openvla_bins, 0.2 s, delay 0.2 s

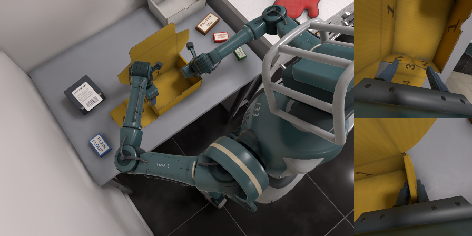R 38 -217 1243, -32 -5 95, 79 -57 23, 20. L -122 -91 1134, -1 33 94, 62 74 -26, 72. Base. Camera 1121, 1 -34 -94

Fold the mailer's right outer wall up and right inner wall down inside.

128 128 127 128 128 128 18 128 128 128 128 128 128 172 128 128 128
